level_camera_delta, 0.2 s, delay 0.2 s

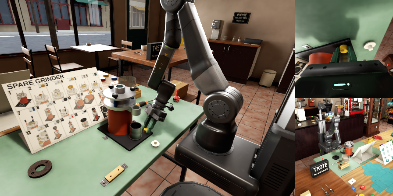R 21 485 656, -40 87 -29, 58 0 -81, 25. Base. Camera 515, 2 43 90, 100 -5 0

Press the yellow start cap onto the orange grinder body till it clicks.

R499498500499500500519 B500500500
